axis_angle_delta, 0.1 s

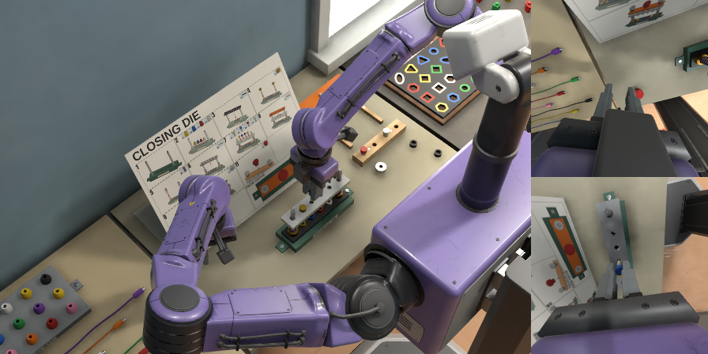R 398 7 133, 0 0 -100, -100 0 0, 14. L 429 263 132, 0 0 -100, -50 -87 0, 26. Base. Camera -234 704 1496, 43 -39 -81, -69 -72 -2

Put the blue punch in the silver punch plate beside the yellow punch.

right position: 0.0 0.0 -0.8; gripper: 0.0
left position: 0.0 0.0 0.0
base: 0.0 0.0 0.0
